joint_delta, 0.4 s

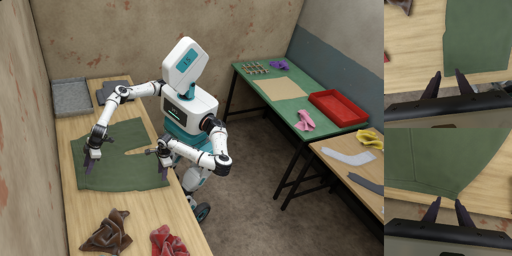R joints 104 2 -110 47 -84 77 -118, 669 -78 912, 31 -11 -94, 30 95 -1, 45. L joints 104 50 -96 123 100 -89 54, 371 185 894, 0 -1 -100, -31 -95 1, 45. Torso joints 279. Base. Camera 1041 951 2134, -56 -50 -66, -73 67 11

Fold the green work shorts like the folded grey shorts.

R416384484306476457466500 L469529459528443538482500 T501 B500500500
